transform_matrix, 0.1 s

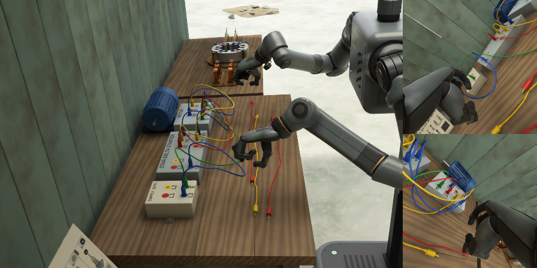R 484 -291 147, 3 -26 -96, 96 -26 10, 10, tips 17 28 108, 26 65 109, 6 43 75, -13 41 66. L 467 270 128, 31 25 -92, -95 18 -27, 15, tips 17 -25 108, 26 -69 109, 6 -44 75, -13 -40 67. Base. Camera 404 1353 814, 15 -87 -47, -99 -12 -10
right matrix: 0.273 0.962 0.031 0.484 0.931 -0.255 -0.261 -0.291 -0.243 0.100 -0.965 0.147; gripper: 0.010; thumb: 0.017 0.028 0.108; index: 0.026 0.065 0.109; middle: 0.006 0.043 0.075; ring: -0.013 0.041 0.066
left matrix: -0.101 -0.947 0.305 0.467 -0.952 0.180 0.246 0.270 -0.288 -0.266 -0.920 0.128; gripper: 0.015; thumb: 0.017 -0.025 0.108; index: 0.026 -0.069 0.109; middle: 0.006 -0.044 0.075; ring: -0.013 -0.040 0.067
base: 0.000 0.000 0.000

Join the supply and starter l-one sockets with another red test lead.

right matrix: 0.273 0.962 0.025 0.434 0.868 -0.236 -0.438 -0.276 -0.415 0.141 -0.899 0.111; thumb: 0.017 0.027 0.108; index: 0.025 0.064 0.109
left matrix: -0.142 -0.922 0.361 0.441 -0.878 0.286 0.383 0.308 -0.456 -0.262 -0.850 0.095; index: 0.025 -0.069 0.109; ring: -0.013 -0.040 0.066
